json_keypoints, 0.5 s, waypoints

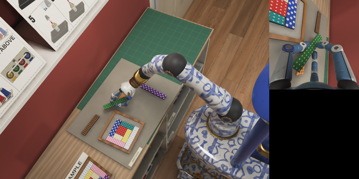R 618 125 78, 46 67 -58, 88 -30 36, 26, tips 0 -23 146, 15 9 145, -19 13 146. Base. Camera 60 632 1447, 31 -39 -86, -87 -49 -9
{"arm": {"points": [562.6, 44.7, 147.7, 598.1, 131.5, 69.3, 638.3, 117.9, 85.7], "thumb": [0.0, -22.6, 145.9], "index": [14.7, 8.6, 144.8], "middle": [-18.8, 12.6, 146.0]}, "base": [0.0, 0.0, 0.000]}

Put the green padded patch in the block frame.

{"arm": {"points": [453.4, 111.4, 144.3, 535.8, 162.1, 71.7, 553.4, 139.3, 82.2], "thumb": [0.0, -20.0, 145.0], "index": [14.6, 8.6, 144.8], "middle": [-16.6, 9.1, 144.6]}}
